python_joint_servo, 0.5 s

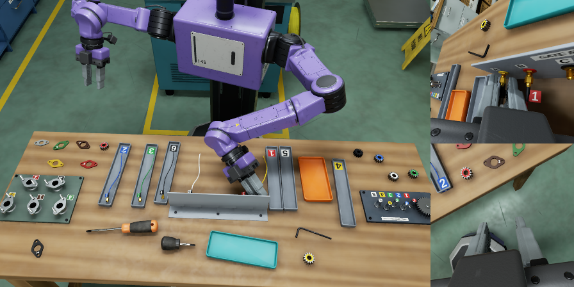R joints 130 86 81 128 -43 -119 83, 419 -330 152, 37 0 -93, 0 -100 0, 38. L joints 107 38 64 104 -81 -135 110, 579 293 40, 44 75 -49, 19 -61 -77, 15. Torso joints 565. Base. Camera 1128 357 950, -59 -22 -78, -34 94 0
right.servo_j([2.271, 1.495, 1.414, 2.237, -0.748, -2.079, 1.452])
right.gripper.move(0.038)
left.servo_j([1.866, 0.662, 1.120, 1.811, -1.407, -2.359, 1.927])
left.gripper.move(0.015)
torso.move(0.565)
base.move(0.000, 0.000, 0.000)

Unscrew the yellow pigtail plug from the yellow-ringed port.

right.servo_j([2.272, 1.495, 1.415, 2.235, -0.747, -2.079, 1.451])
left.servo_j([1.835, 0.857, 1.274, 1.914, -1.541, -2.059, 1.848])
left.gripper.move(0.000)
